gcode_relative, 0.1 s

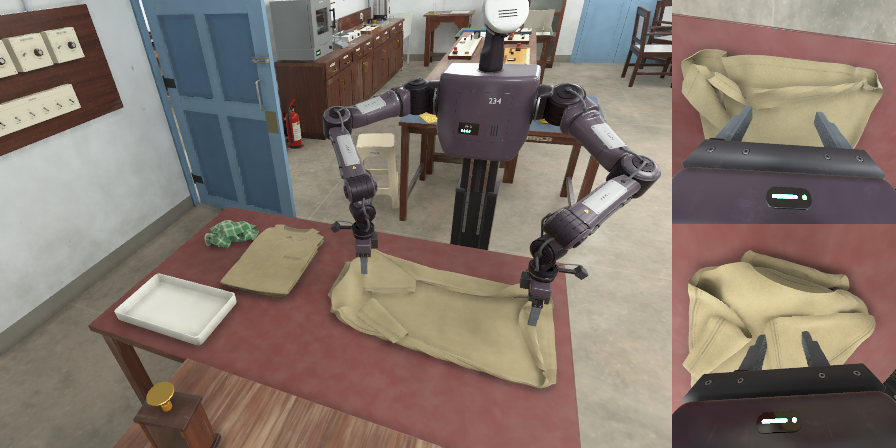R 503 -266 97, 0 0 -100, -94 -34 0, 50. L 518 237 92, 0 0 -100, 100 6 0, 90. Base. Camera 1441 125 932, -74 -38 -55, -41 91 -7

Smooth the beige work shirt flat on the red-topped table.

T2 G91 G1 X-1.4 Y0.1 Z-9.1 A-0.1 B0.1 C1.9 S83.3
